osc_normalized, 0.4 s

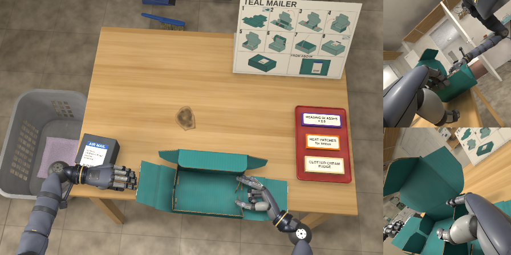R 413 -120 818, 4 99 -10, 100 -4 5, 62, tips 18 29 126, 24 105 125, 9 108 125, -10 40 66, -22 39 59. L 427 254 810, -3 -72 -69, 3 69 -72, 55, tips 16 -12 125, 21 -82 125, 4 -82 125, -12 -82 121, -27 -84 109. Base. Camera 95 11 2124, 39 3 -92, 5 -100 -1

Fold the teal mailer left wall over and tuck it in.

[0.000, 0.000, 0.000, 0.000, 0.000, 0.000, -0.31, 0.000, 0.000, 0.000, 0.000, 0.000, 0.000, 0.000, 0.000, 0.000, 0.000, 0.000, 0.000, 0.000, 0.000, 0.000, 0.004, -0.251, 0.041, -0.044, 0.004, 0.001, -0.13, 0.000, 0.000, 0.000, 0.000, 0.000, 0.000, 0.000, 0.000, 0.000, 0.000, 0.000, 0.000, 0.000, 0.000, 0.000, 0.000, 0.000, 0.000]
